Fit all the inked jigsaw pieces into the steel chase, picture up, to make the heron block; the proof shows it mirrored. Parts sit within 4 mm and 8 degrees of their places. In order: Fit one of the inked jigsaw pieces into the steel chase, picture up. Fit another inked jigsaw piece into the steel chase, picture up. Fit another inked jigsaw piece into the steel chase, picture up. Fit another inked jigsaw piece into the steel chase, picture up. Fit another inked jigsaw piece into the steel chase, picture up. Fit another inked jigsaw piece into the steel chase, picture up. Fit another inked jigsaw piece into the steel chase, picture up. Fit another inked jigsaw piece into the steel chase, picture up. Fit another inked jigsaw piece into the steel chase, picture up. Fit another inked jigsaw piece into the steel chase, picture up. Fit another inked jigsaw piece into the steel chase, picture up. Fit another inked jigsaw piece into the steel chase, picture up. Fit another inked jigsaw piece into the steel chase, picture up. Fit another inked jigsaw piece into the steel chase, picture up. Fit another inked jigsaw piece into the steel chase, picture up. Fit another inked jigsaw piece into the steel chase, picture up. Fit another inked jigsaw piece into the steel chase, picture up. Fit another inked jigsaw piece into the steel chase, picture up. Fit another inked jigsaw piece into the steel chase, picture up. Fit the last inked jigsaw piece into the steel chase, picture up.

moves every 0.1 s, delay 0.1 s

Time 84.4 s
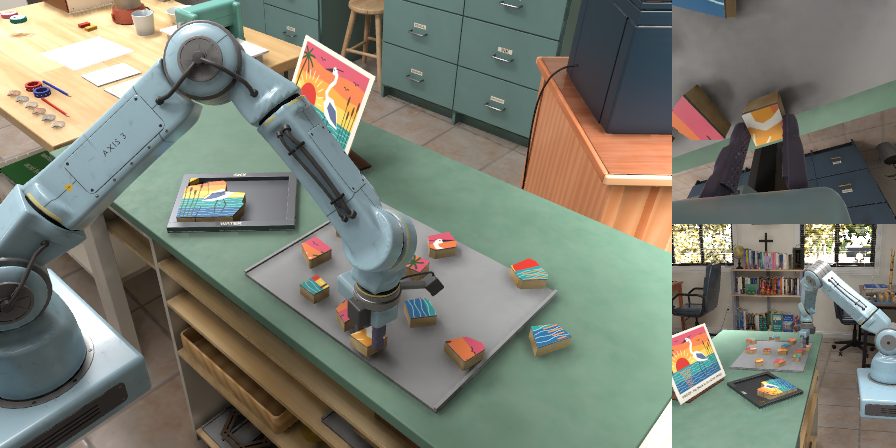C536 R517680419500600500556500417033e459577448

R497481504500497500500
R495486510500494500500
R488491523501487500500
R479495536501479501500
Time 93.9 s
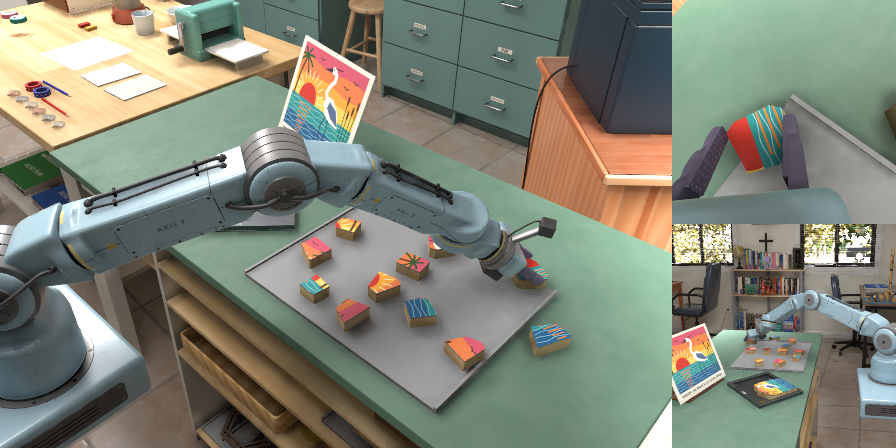C536 R590683458577564504505500400057e483612434

R500500500500500500491
hold
hold
R500496499
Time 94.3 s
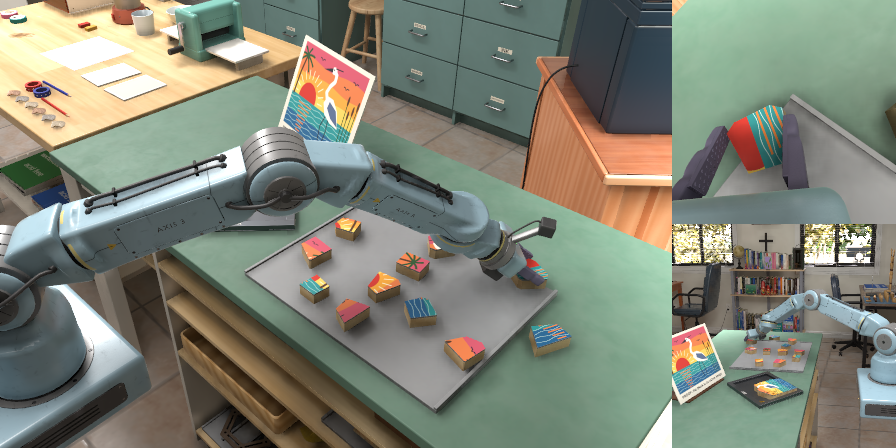C536 R590683458577564504505500400056e483611434

R500490499
R500482500
R499479501
R496481502
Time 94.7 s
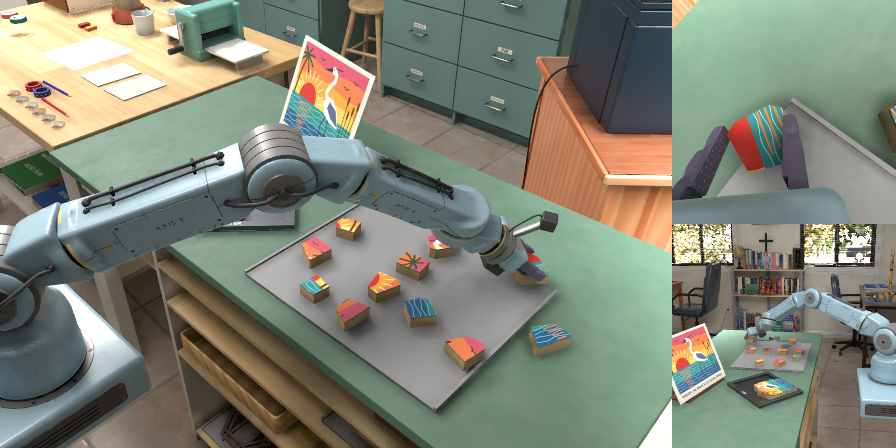C536 R590678458577564504505500400056e482607432

R490485504
R478491511500501500500
R467494517500502500500e478469531
R462497519500503500500
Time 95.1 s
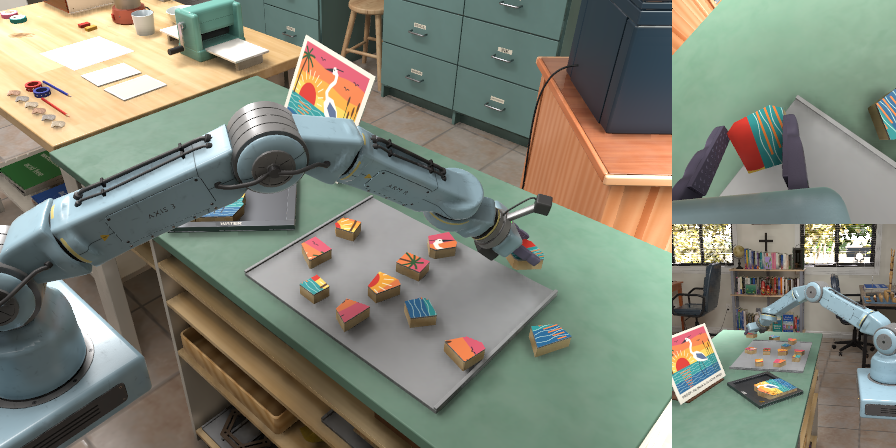C536 R584672461577564503504500400056e475597439

R462500516500503501500
R462500516500503501500e476479528
R457501518500504500500e477478517
R452501522500504500500
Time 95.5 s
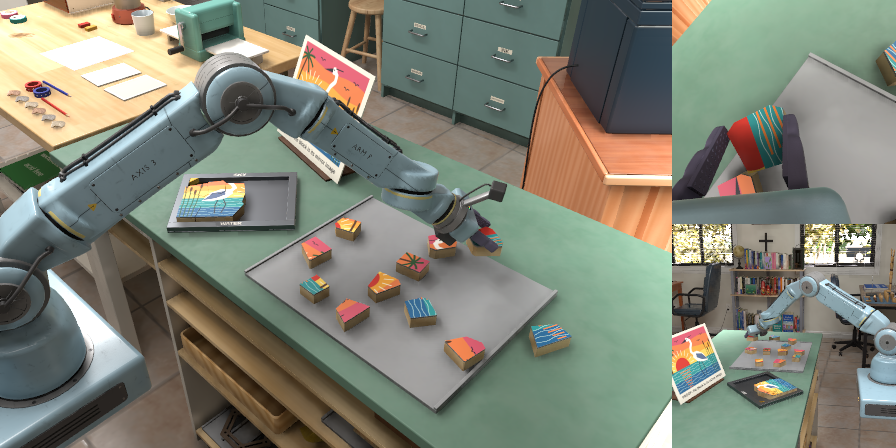C536 R567671469576564500500500400056e464586452

R447501526500503500500
R446500525500503500500e471480521
R445501526500504500500e470483523
R446501526500504500500
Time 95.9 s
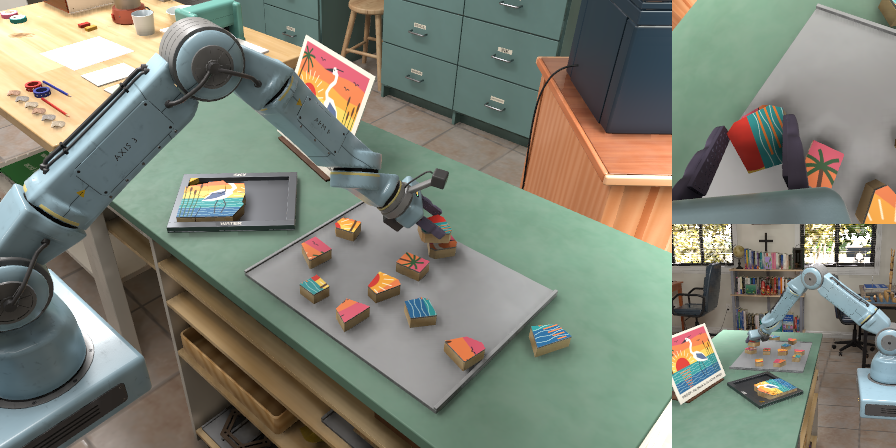C536 R543671479577564496495500400056e451577460

R446501525500504500500
R445501525500504500500
R446501526500504501500
R446501526499504501500
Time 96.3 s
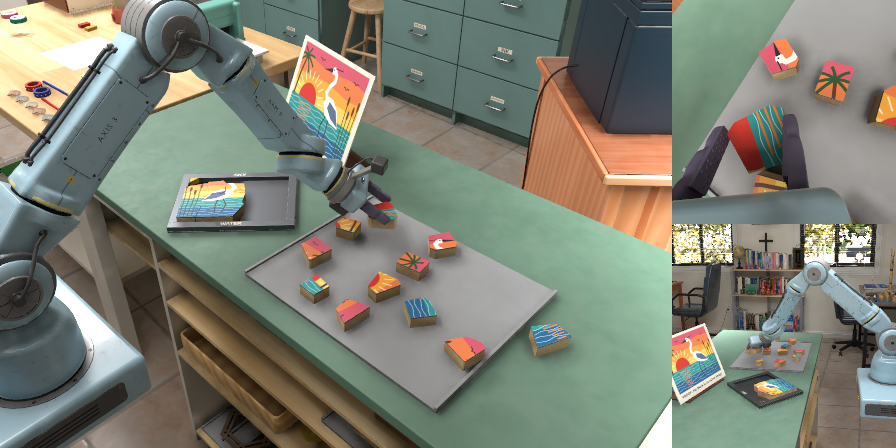C536 R519672490577564492490500401056e438572468

R445501526499504500500
R446501525500504500500
R447500525500504500500
R446500525500504500500
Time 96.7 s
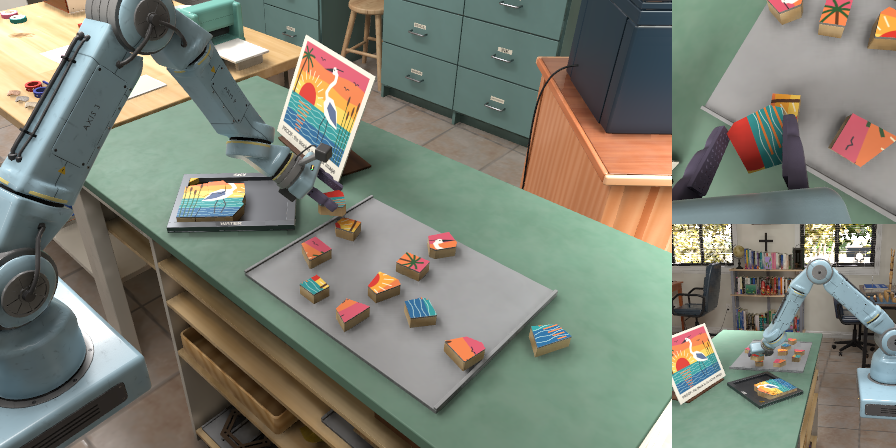C536 R492672502576564487483499401056e425570475

R446501525500503500500
R447501525500503501500
R452502523500503501500
R459504519500503500500
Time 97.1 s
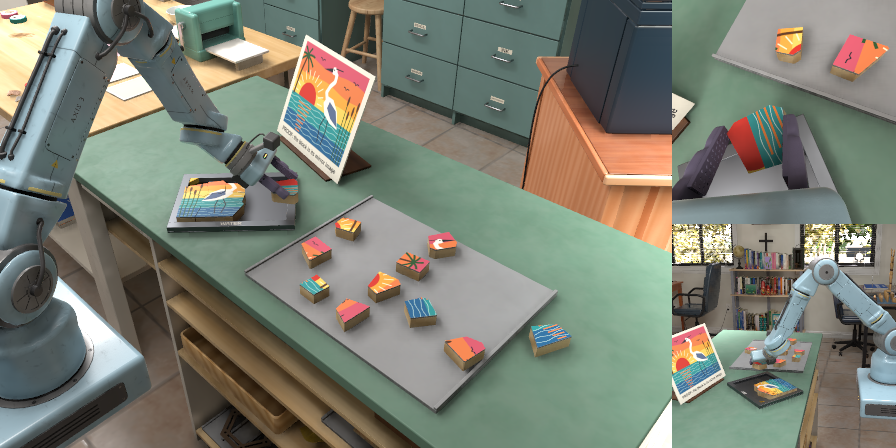C536 R472672512575564484479499402056e413570481

R473505513
R486506508500501500500e497506506
R494506503e502505504
R499505500
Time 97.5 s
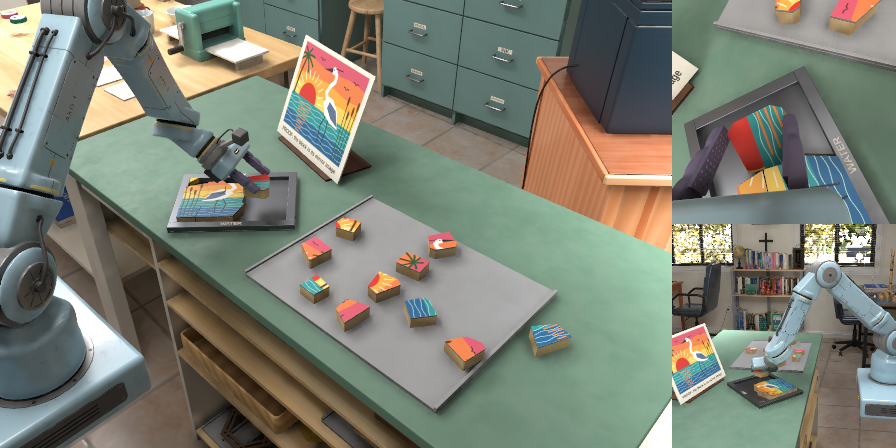C536 R461674517575564482477499403056e410572484

R500503500
hold
hold
hold
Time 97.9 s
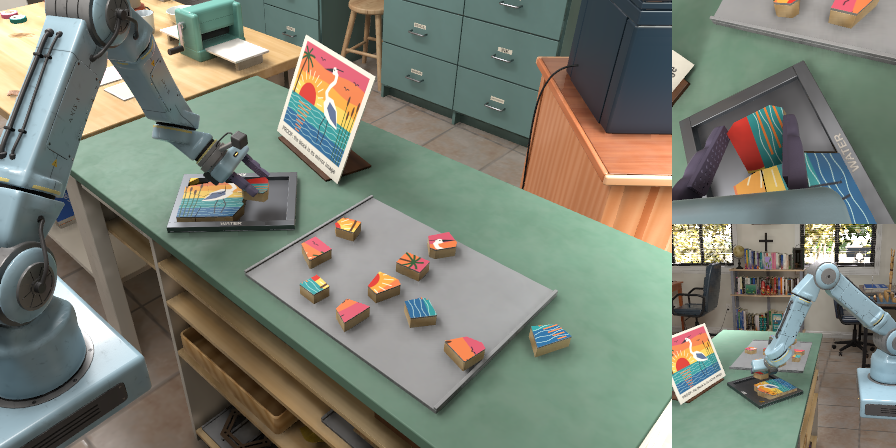C536 R461675517575564482477499403056e411572484

R501502499500501500500
R502505499
R502509500
R500511500
R499513500
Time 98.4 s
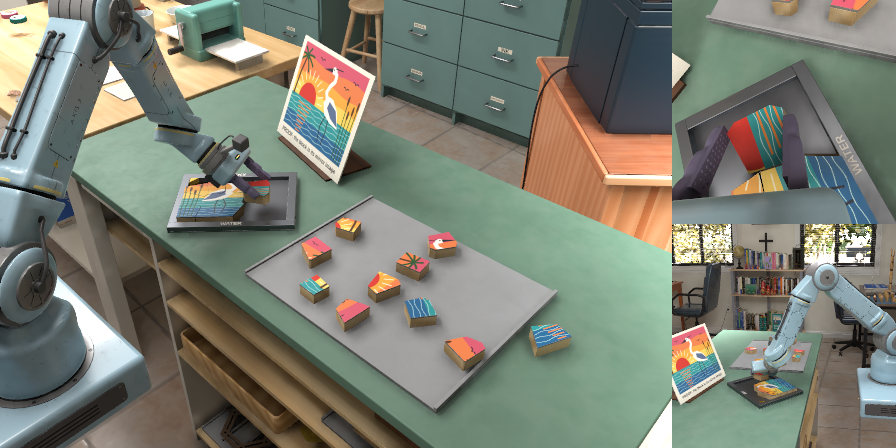C536 R461678516574564481476499403056e411575486

R499513500
R499510500
R499506500
hold
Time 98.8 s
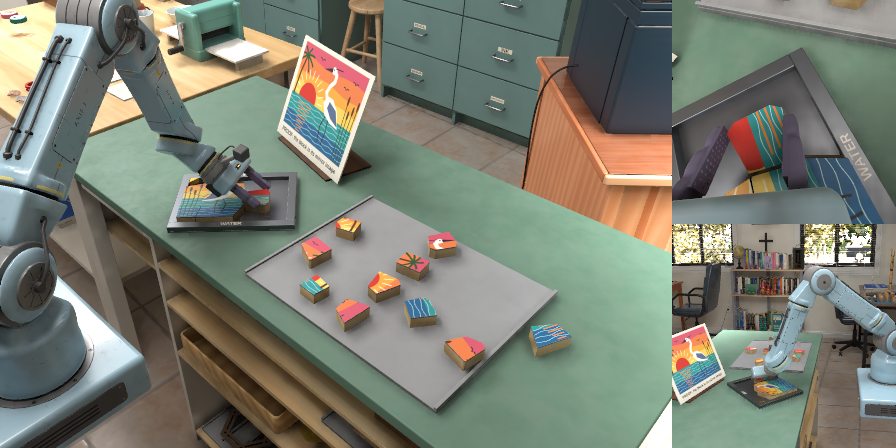C536 R461683516574564481476499403056e412578489

hold
hold
R500500500500500500510
R500500500500500500505
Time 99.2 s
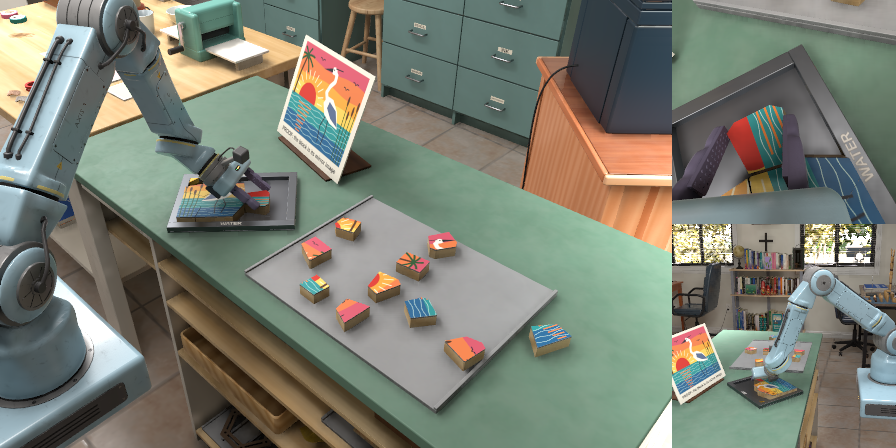C536 R461683516574564481476499403058e412578489

hold
hold
R500499499
R500497499
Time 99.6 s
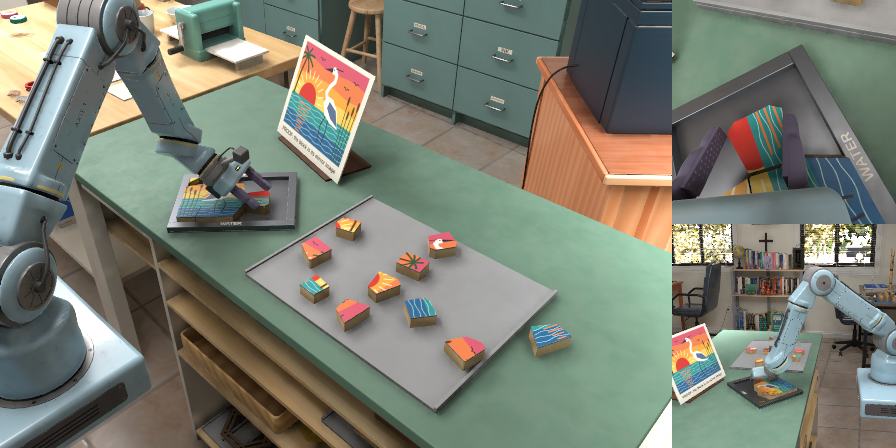C536 R461683516574564481476499403061e412578489

R500493499
R500489500
R502485499500501501500
R506481497501503502500
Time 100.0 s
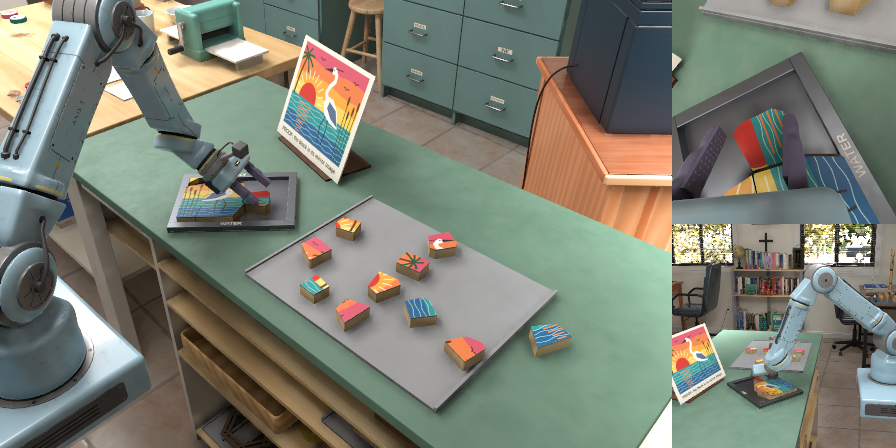C536 R461679516574564480475499403061e411574486

R516482493502508504500
R529487489503514508500
R542493485505519512500
R551497480507523514500
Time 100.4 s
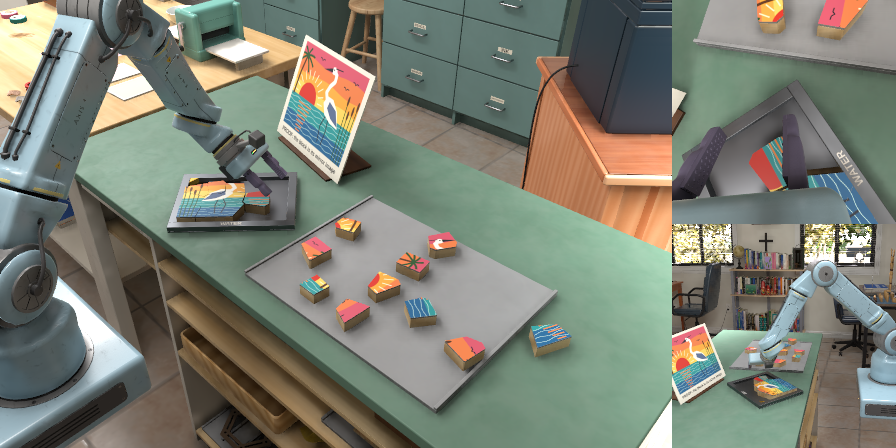C536 R473673512561573470457500410061e421571479

R555499479509525514500
R556500479510525513500
R556500479511525512500
R555500479513525511500
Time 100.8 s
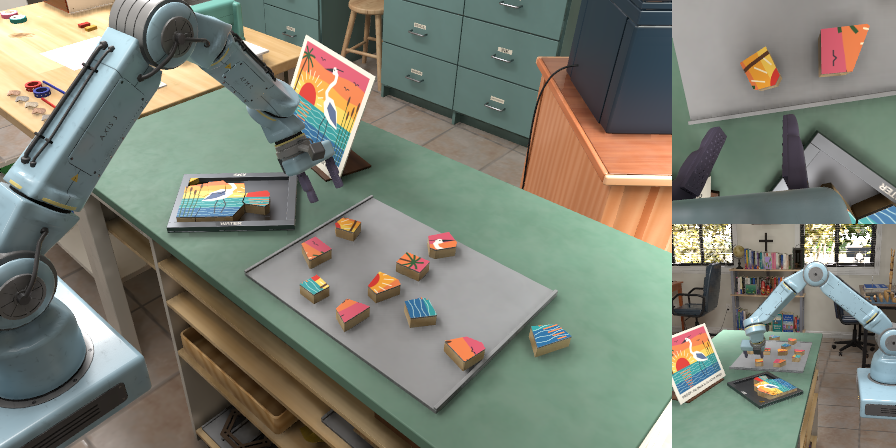C536 R498672503532588464426499433061e443576469

R555500479514525510500e546521470
R555500478514525508500e544525470
R555500479515525506500
R555500479516525505500
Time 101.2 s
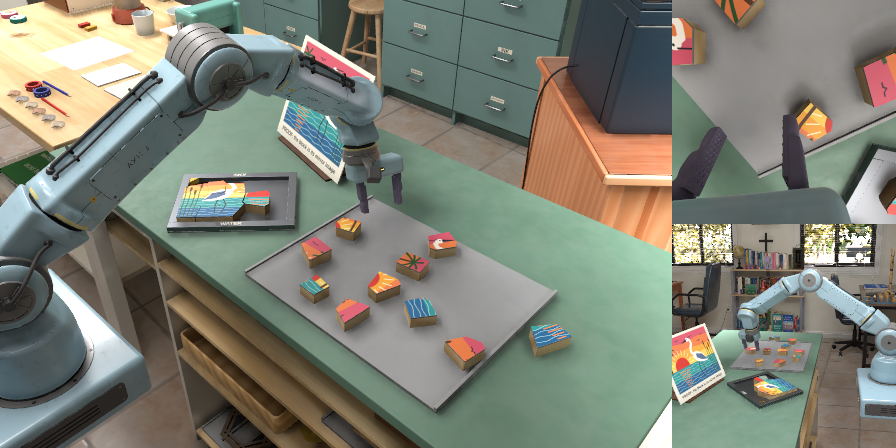C536 R522672494508597477406499466061e462587457

R552501480516524504500
R546504483514521502500
R534506488510516500500
R521510492506509500500
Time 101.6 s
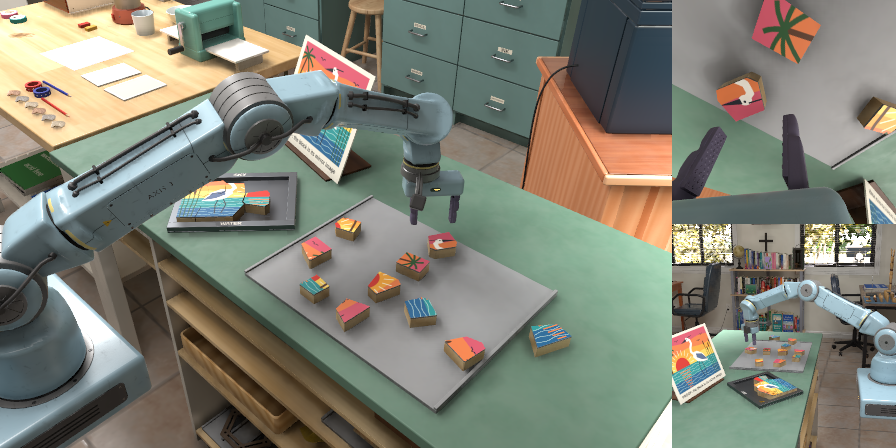C536 R542674486499600497400499497061e474601448

R509510497503504500500
R503508499
R500504500
R500502500
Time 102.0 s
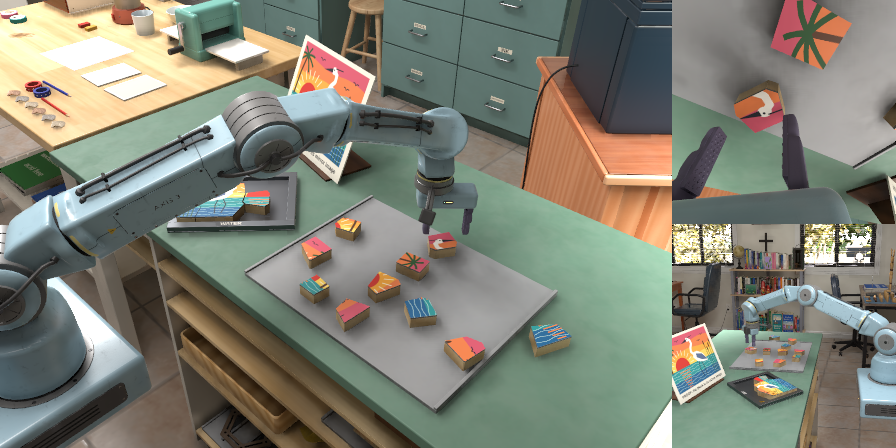C536 R545677485499600499400499501061e476604447

hold
hold
hold
R500506500
R500512501
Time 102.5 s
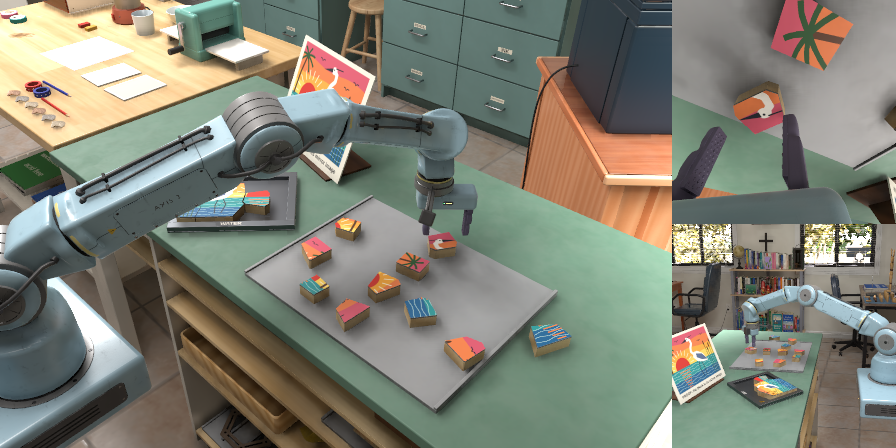C536 R545679485499600499400499501061e476605447

R500514501
R500512500
R501509500
R501506500500500500485
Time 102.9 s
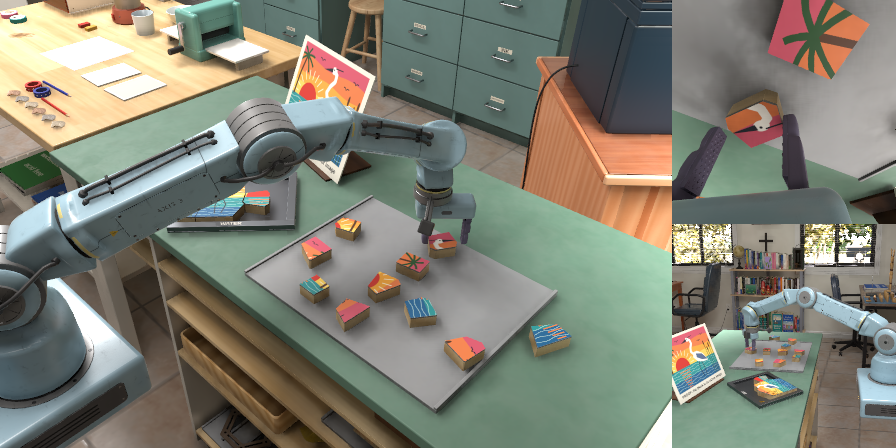C536 R545684485499600499400499501061e477608447

R501503500
hold
hold
hold
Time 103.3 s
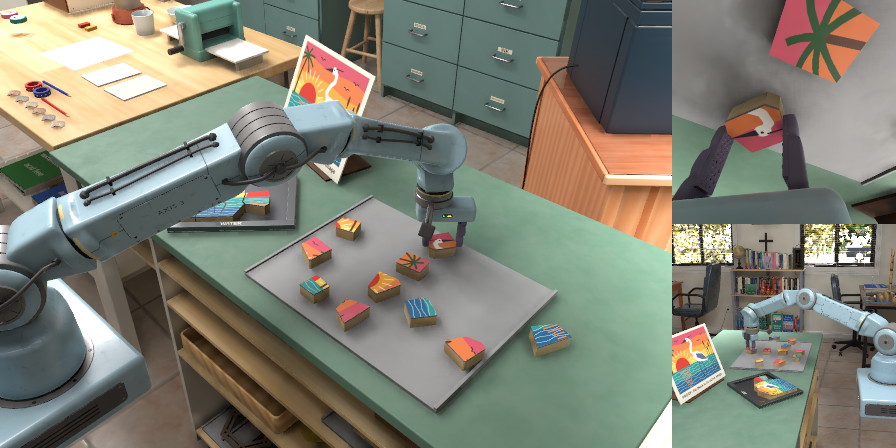C536 R545684486499600499400499501051e477608447

R500500500500500500491
R500499500
R500495500
R500489500
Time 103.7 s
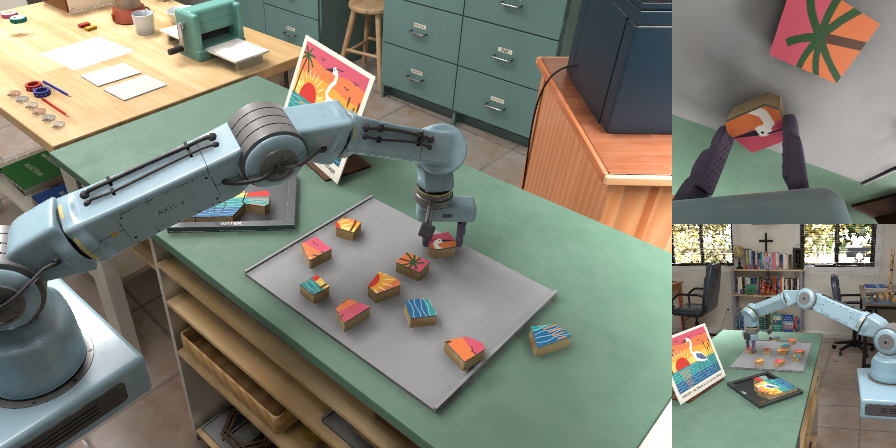C536 R545684485499600499400499501051e477608447

R500483500
R499479500
R496480502
R490483506500501500500
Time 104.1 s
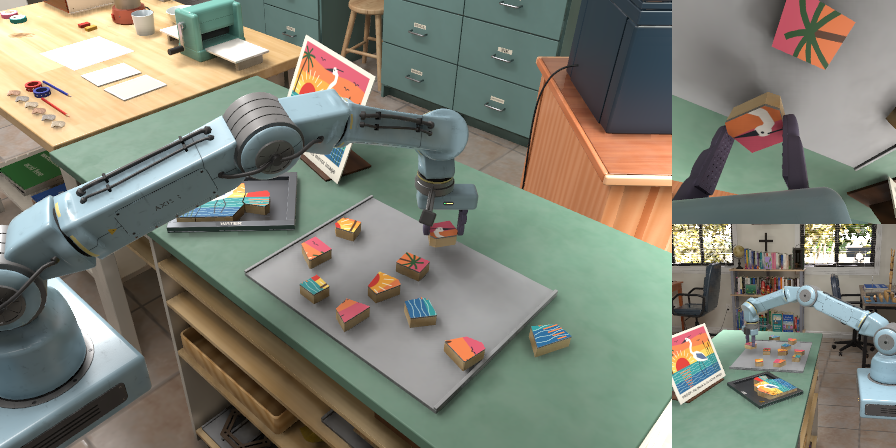C536 R544675486499600499400499501051e475603447

R478488513500502500500
R466492520500503500500
R455496526500503500500
R449499530500503500500
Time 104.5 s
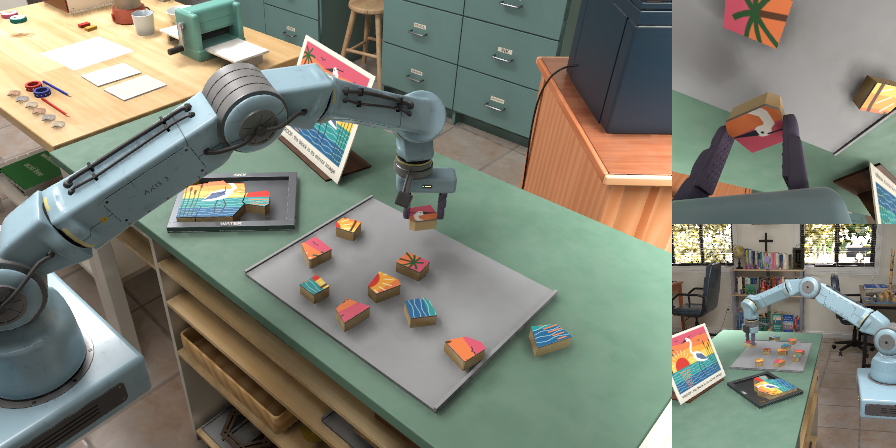C536 R530672494499600500400499505051e468591450

R447499531500504500500
R446500532500504500500
R447500531500504500500
R447500532500504501500
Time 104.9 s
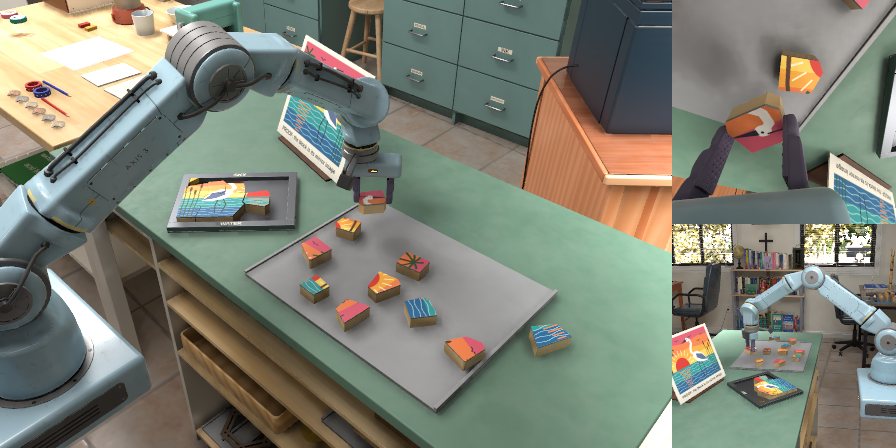C536 R504672509500600499401500512051e456580457

R448500531500503500500
R448500531500503500500
R447500531500504500500e476491517
R447500531500504500500
